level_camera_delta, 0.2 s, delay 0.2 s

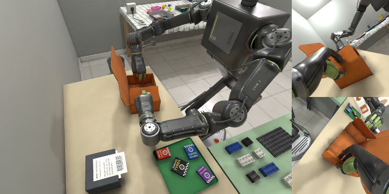R -24 579 708, -4 99 14, 26 15 -95, 3, tips 15 36 124, 22 55 124, 1 53 123, -10 43 56, -22 42 51. L 3 538 475, -10 73 68, 11 69 -72, 30, tips 15 -24 125, 23 -67 125, 6 -69 125, -10 -40 66, -21 -39 60. Base. Camera 1415, 0 73 69, 100 -1 0

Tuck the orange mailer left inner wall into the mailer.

R501509501500500500497t504533484i498485493m503488494r500500500l501499501 L496509519469501496502t500500500i501496501m500500500r499500500l500500499 B500500500
